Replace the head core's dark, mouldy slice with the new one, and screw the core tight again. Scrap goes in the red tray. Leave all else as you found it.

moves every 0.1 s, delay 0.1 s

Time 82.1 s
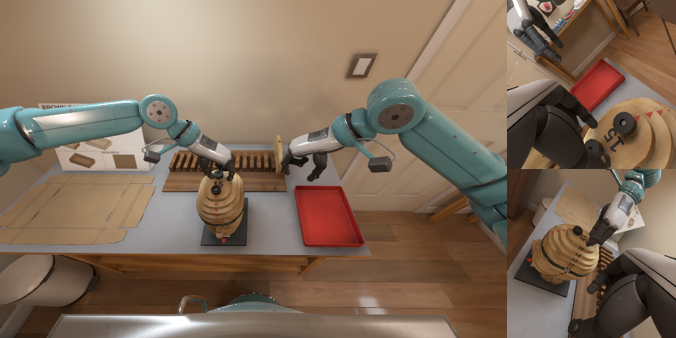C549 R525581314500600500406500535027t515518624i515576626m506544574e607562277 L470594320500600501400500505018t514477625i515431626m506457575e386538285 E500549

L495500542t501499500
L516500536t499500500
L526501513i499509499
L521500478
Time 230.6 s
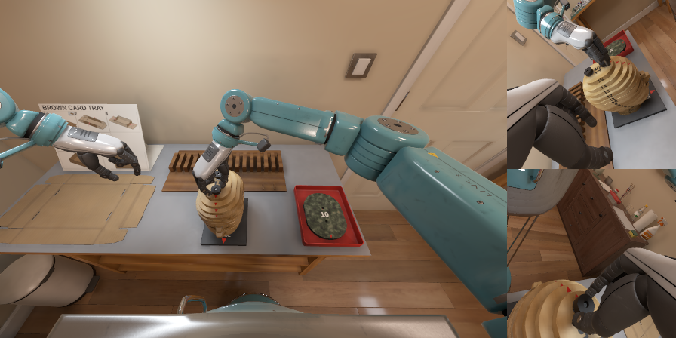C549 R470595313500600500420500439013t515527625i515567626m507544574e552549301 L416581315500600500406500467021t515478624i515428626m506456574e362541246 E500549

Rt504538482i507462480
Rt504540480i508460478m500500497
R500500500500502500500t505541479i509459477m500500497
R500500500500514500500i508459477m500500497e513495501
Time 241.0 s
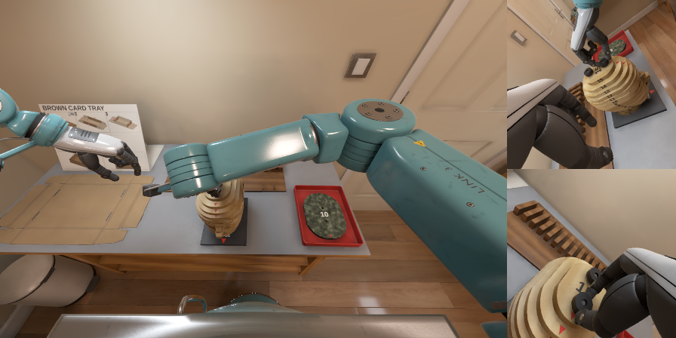C549 R471595313501600500506500600009t513531624i515564625m506545562e541542301 L415581315500600500406500467021t515478624i515428626m506456574e362541246 E500549

R496500500500508501500
R496500500500508500500
R496500500500508500500
R496500500500507501500t516535484i506471487
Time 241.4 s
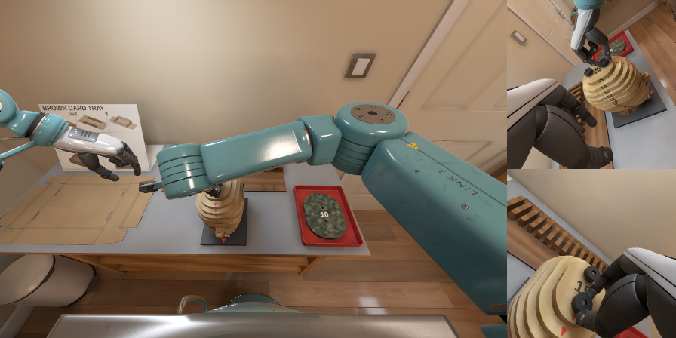C549 R471595312500600500515500599009t512531623i515564625m506545562e539542300 L415581315500600500406500467021t515478624i515428626m506456574e362541246 E500549

R496500500500506501500
R496500501500506500500t517534484
R496500501500506500500
R496500500500506501500
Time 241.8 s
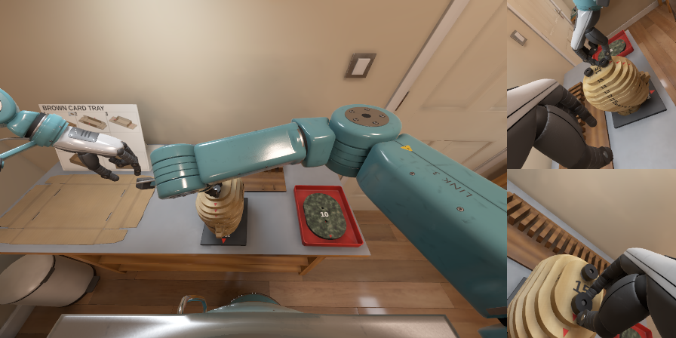C549 R471595313501600500524500597008t511531623i515563624m506545562e536543300 L415581315500600500406500467021t515478624i515428626m506456574e362541246 E500549

R496500500500506501500t518534484i506472488
R496500501500506501500e493498498
R495500501500506501500
R496500501500505500500
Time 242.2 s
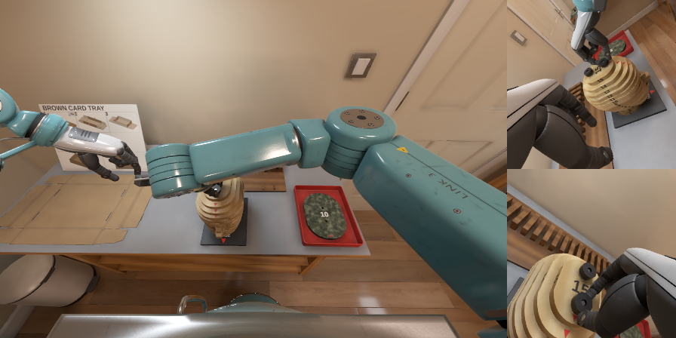C549 R471595313500600500531500595009t511531623i515564625m506545562e535543299 L415581315500600500406500467021t515478624i515428626m506456574e362541246 E500549

R496500501500505500500
hold
hold
R498500501500502501500
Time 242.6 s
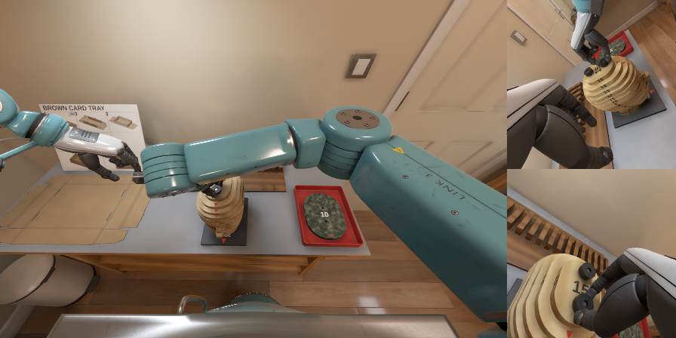C549 R471595313500600500535500594010t515530624i515564625m506545562e534543299 L415582315500600500406500467021t515478624i515428626m506456574e362541246 E500549

hold
R498500501500502500500
R498500501500503500500
hold
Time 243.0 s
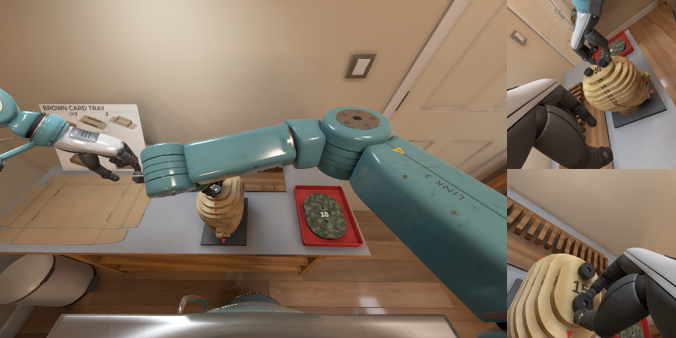C549 R471595313500600500536500593010t515530624i515564625m506545562e533544299 L416582315500600500406500467021t515478624i515428626m506456574e362541246 E500549

R498500501500504501500
R498500501500504501500
R498500501500504500500
R498500501500504500500
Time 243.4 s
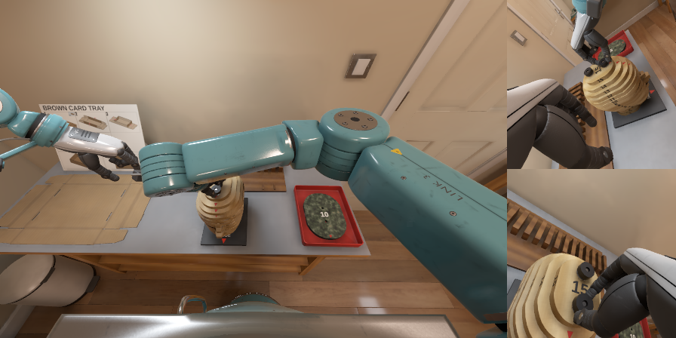C549 R471595313500600500539500592010t515530624i515564625m506545562e533544298 L416582315500600500406500467021t515478624i515428626m506456574e362541246 E500549

hold
hold
R498500500500502500500
R498500500500503500500
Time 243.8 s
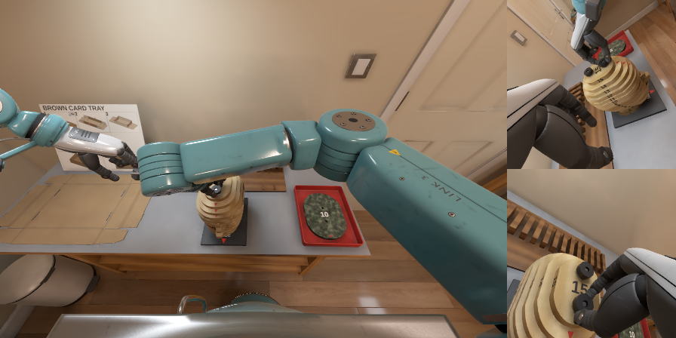C549 R471595313500600500541500591010t515530624i515564625m506545562e532544298 L416582315500600500406500467021t515478624i515428626m506456574e362541246 E500549

hold
hold
R498500501499503501500
hold
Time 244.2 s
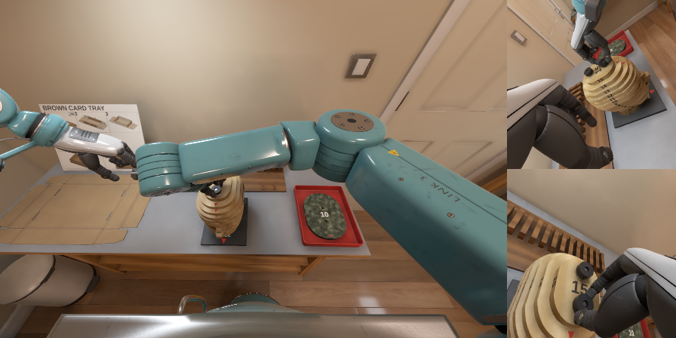C549 R471595312500600500543500590010t514530624i515564625m506545562e532544298 L416582315500600500406500467021t515478624i515428626m506456574e362541246 E500549

R498500500500503500500
hold
hold
R499500500500503501500
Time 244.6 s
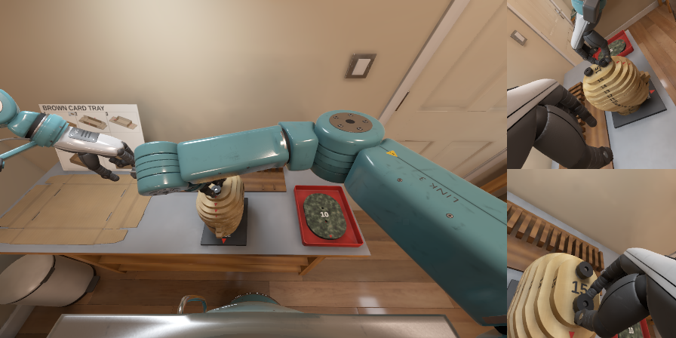C549 R471595312500600500544500590010t514530624i515564625m506545562e531544298 L416582315500600500406500467021t515478624i515428626m506456574e362541246 E500549

R499500501500504501500
R498500501500505500500t516534484i506472488
R498500500500505500500e495494499
Re495494499
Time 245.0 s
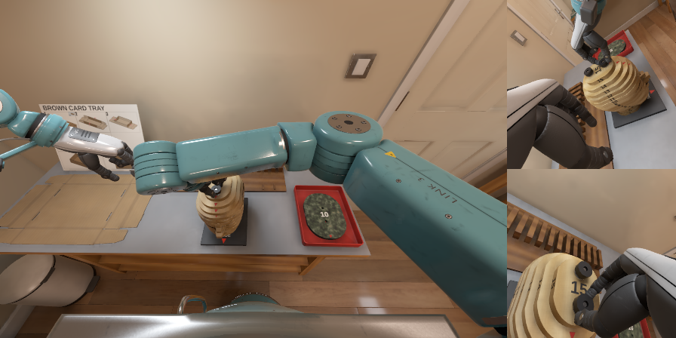C549 R471595313500600500548500588010t514530624i515565625m506545562e531544298 L416582315500600500406500467021t515478624i515428626m506456574e362541246 E500549

R498500500500503500500
hold
Re496496499
R496500502500502501500
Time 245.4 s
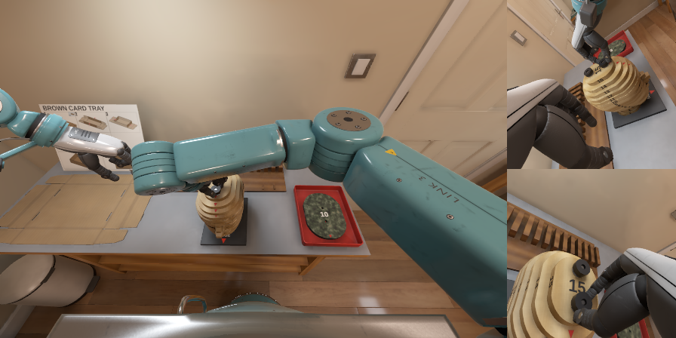C548 R471595312501600500550500587009t517531624i515564625m506545562e530543298 L415581315500600500406500467021t515478624i515428626m506456574e362541246 E500549

Rt512534483i506471487
R496500503500503501500
R496500503500504501500t512535483i506470486
R495500504500504501500
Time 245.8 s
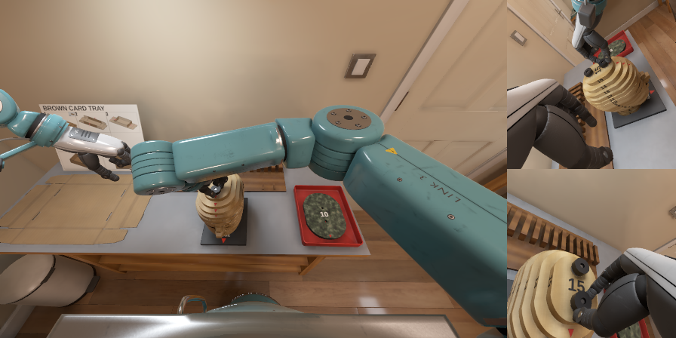C548 R471595312501600499553500585008t517531624i515564625m506545562e529543298 L415581315500600500406500467021t515478624i515428626m506456574e362541246 E500549

R495500504500503501500
R495500503501504501500
R495500503501504501500
hold
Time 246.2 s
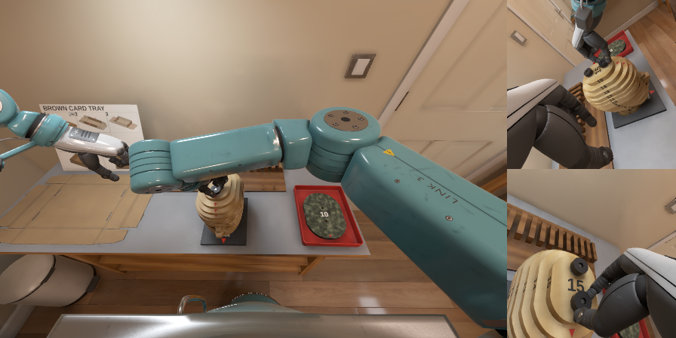C548 R471595312500600500556500583008t516531624i515564625m506545562e529543297 L415581315500600500406500467021t515478624i515428626m506456574e362541246 E500549

hold
R497500503500501501500t513533485i506472488
R497500502t513526489i504479492
R498499501t509518494i502485496m500500499
R499497501t506511497i501491498e501495501
R499493501t504508498i501493498e500490501
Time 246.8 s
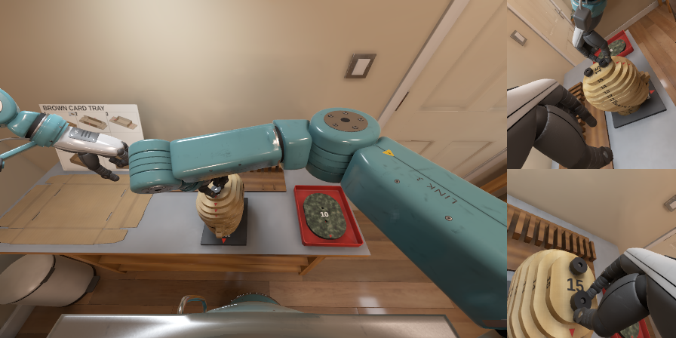C549 R471595312500600499557500582008t517531624i515564625m506545562e529543297 L415582315500600500406500467021t515478624i515428626m506456574e362541246 E500549

R499488500t503505499i501495499m500500501e498486500
R499482500t502504499i501497499m500500502e500480500
R499481500t499503500i500498500m500499503e498476499
R500488500t497499500m500499504
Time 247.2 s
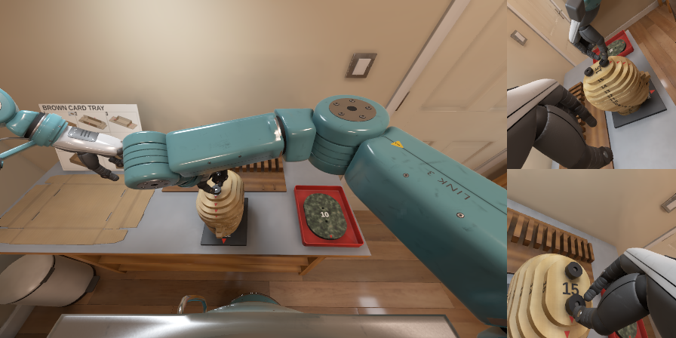C549 R471590312499600500557500582004t519534623i516561624m506545563e529535297 L416581315500600500406500467021t515478624i515428626m506456574e362541246 E500549

Rt497498501i499502501m500499511
Ri500501500
Rt499500500i500499500m500500505
R500500500t499500500i500498500m500500502
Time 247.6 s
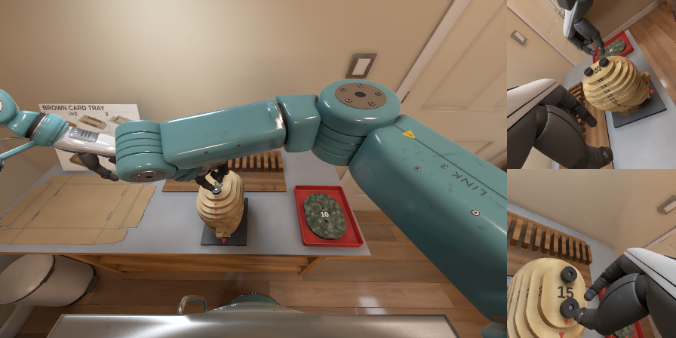C549 R472588311500600500558501582006t515532624i515563625m506543573e529533297 L416582315500600500406500467021t515478624i515428626m506456574e362541246 E500549

R501500499t500501500i500499500
R503500497500499499500t500501500m500500499
R503501497t500499500i500501500m500500501
Rt500499500i500499500m500501500
